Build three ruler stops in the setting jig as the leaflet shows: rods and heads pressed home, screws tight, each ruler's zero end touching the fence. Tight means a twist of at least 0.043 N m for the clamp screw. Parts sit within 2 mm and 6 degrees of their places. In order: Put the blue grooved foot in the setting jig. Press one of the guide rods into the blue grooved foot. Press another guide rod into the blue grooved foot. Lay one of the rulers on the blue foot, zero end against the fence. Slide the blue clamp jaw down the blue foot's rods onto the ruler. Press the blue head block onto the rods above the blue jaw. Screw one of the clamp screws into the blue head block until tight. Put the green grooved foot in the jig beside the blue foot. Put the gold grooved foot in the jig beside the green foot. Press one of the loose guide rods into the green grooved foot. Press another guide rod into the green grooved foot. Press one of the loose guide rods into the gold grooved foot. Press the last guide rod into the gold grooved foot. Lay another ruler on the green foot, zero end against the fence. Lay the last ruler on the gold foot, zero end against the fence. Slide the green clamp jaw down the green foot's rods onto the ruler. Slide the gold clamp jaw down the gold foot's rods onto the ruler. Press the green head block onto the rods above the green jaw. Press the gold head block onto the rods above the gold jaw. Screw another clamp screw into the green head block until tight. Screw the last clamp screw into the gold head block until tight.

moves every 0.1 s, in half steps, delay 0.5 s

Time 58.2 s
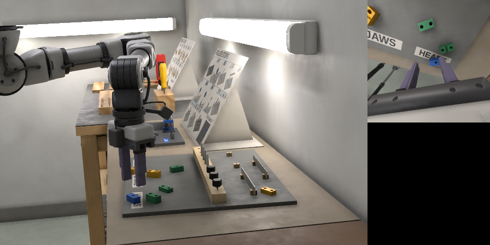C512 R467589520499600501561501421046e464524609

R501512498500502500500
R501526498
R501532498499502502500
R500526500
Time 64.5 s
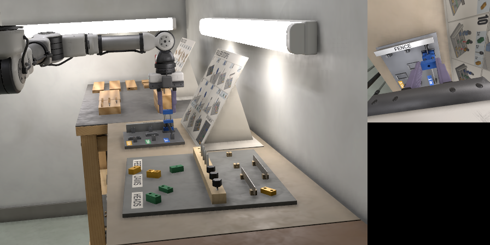C512 R479581676499600500599501514031e393521655

R500508500
R500514500
R500518500
R500522500
R500524500
R500524500
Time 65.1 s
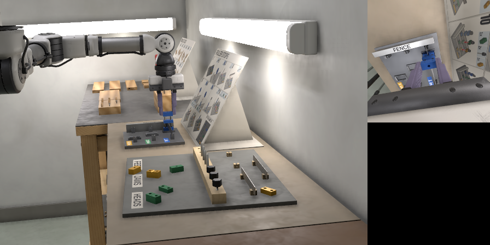C512 R479582676499600500599501514031e392522655

hold
hold
R500518500
R500512500
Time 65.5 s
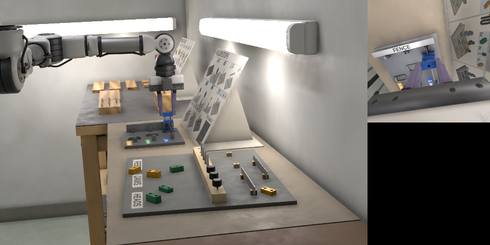C512 R479582676499600500599500514031e392522655

R500506500
R500502500499500502510
R500502500500500500505
hold
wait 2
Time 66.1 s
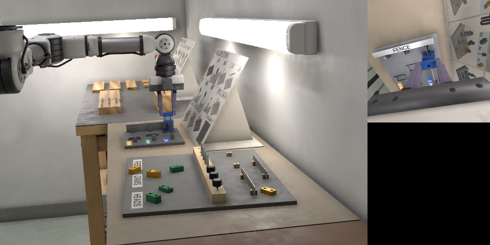C512 R479582676499600500599501514031e393522655

hold
R500482500
R500466497e500494500
R503464490e498490499
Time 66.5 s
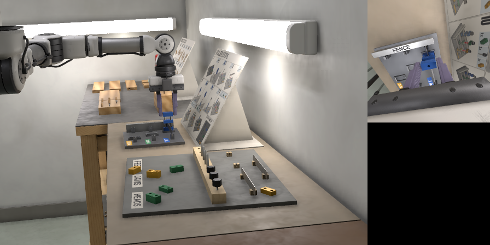C512 R479583676499600500599501514036e392522655

R505480474499502502500
R512490447499506502500
R519494422500510500494
R523498402500512500500
R525500394500514500500
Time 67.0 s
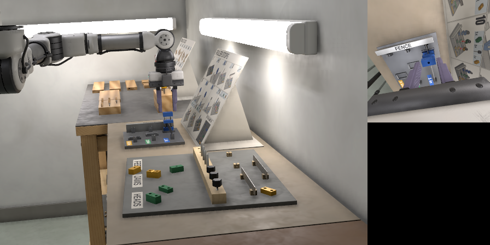C512 R479578676499600500599501514036e392521655

R526502389498514499500
R526502389498514499500
R526502389498512499500
R526502389500512500500
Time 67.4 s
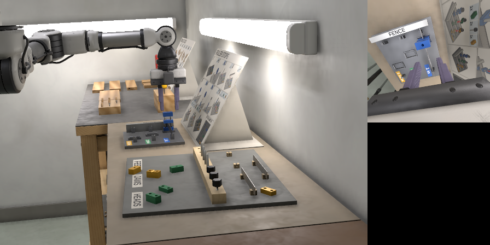C512 R482576664499600500600501509036e393519655

R526504389500512500500e552504491
R526504389499514502500
R526504389499514502500
R526502389500514500500
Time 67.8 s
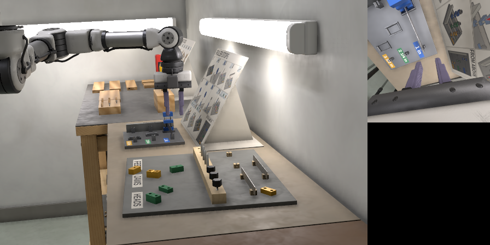C512 R487576642499600500600501500030e397518654

R524502388498514499500
R526502389498512499500
R526504389500512500500
R526504389500514500500
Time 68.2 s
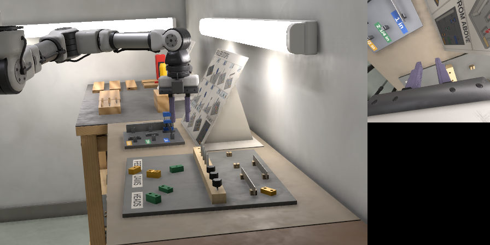C512 R492577619499600500600501491030e407518652

R526504389500514500500e577506460
R526502389498514499500
R526502389498512499500
R525504391500512500500
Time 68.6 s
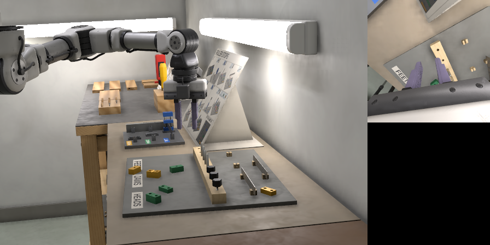C512 R497577597499600500598501482030e420517648

R525504391500514500500
R527506390500514500500
R525508394498512499500
R523512402500512500500
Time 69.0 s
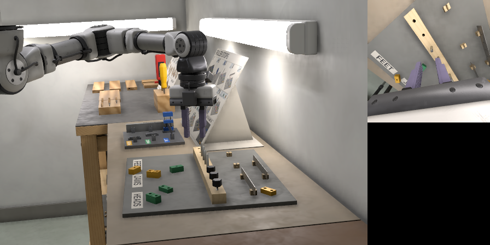C512 R502578574499600500596501472030e436518639

R518516423500510500500
R512518447500508500500
R506514475e514514481
R502506491e504510495
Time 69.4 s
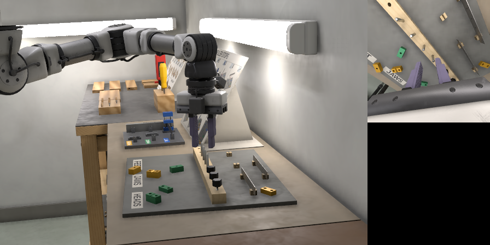C512 R507579552499600501593501464030e451517626

Re500504500
hold
hold
R499514502
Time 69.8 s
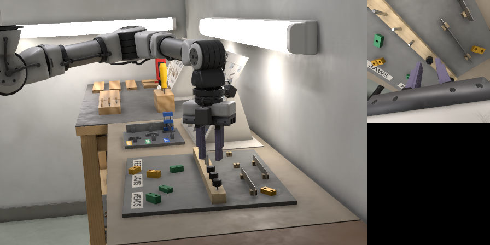C512 R510582538499600501591501458030e461519613

R499526502498500499500
R499530502
R500524500
R500514500
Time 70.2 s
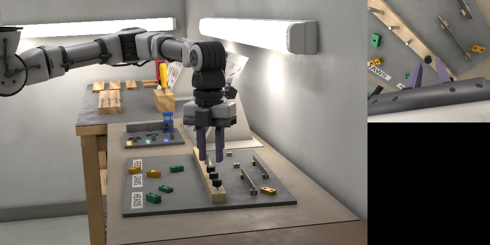C512 R510583537499600501591501458030e461520613

hold
hold
R500500500500500500470
hold
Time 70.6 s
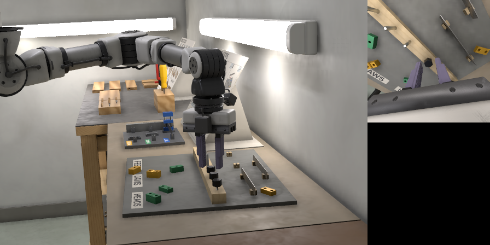C512 R509587538500600500591500458030e461522613

hold
hold
hold
hold
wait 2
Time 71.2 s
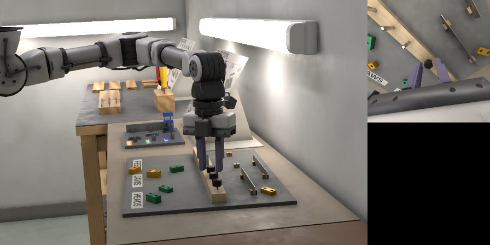C512 R509588538500600500591500458030e461523613

R500478500
R499458502
R496452505501498498500
R495466514500496500500
R486476535500486500500
R474482561500476500500
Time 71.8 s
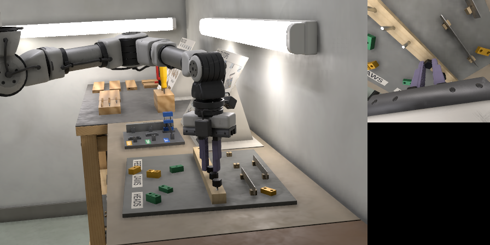C512 R509588538500600500591500458016e461523613

R463484585500468500500
R457486600499462502500e431496576
R455488606500460503500
R455488606502458501500
